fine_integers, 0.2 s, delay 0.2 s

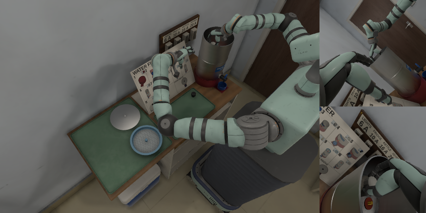R 522 -172 1115, -1 0 -100, 100 -5 -1, 23, tips 13 23 104, 18 56 105, 3 59 105. L 509 61 1154, 2 -57 -82, -3 82 -57, 81, tips 13 11 103, 18 -89 104, 4 -89 105. Base. Camera 31 680 1870, 41 -37 -83, -67 -75 0
52186,-17229,111533,-22674,-21672,54,2260,1297,2264,10425,1799,5634,10471,327,5933,10526,50864,6135,115410,-581,29833,-9385,8060,1293,1112,10297,1754,-8935,10396,359,-8923,10544,0,0,0

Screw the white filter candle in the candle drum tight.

52207,-17298,111453,-28841,-12300,37,758,1432,3342,10120,1758,5046,10277,334,5350,10331,50862,6109,115416,-579,29833,-9377,8060,1301,1109,10296,1759,-8917,10402,349,-8913,10588,-2,-22,-3
